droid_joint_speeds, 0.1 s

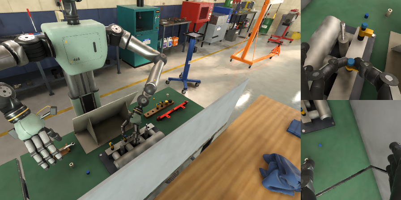R joints 82 69 -64 110 -78 -1 142, 577 -316 352, 42 27 -87, 90 -26 36, 126, tips 0 -75 145, 23 74 147, 0 74 147, -23 74 147. L joints 57 45 -88 103 -26 -4 147, 514 6 109, 23 -73 -65, -96 -30 0, 5, tips 0 12 144, 23 -78 145, 0 -11 145, -23 -78 145. Torso joints 876. Base. Camera 1021 -284 833, -58 54 -61, 65 76 5

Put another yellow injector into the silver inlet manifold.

[0.00, -0.01, 0.00, -0.01, 0.00, 0.00, 0.00, 0.00, 0.000, 0.000, 0.000, 0.000, 0.000, 0.000, 0.000, 0.000, 0.000, 0.000, 0.000, 0.000, 0.00, 0.00, 0.00, -0.01, 0.00, 0.01, 0.00, 1.00, 0.000, 0.000, 0.000, 0.000, 0.000, 0.000, 0.000, 0.000, 0.000, 0.000, 0.000, 0.000, -0.001, 0.000, 0.000, 0.00]
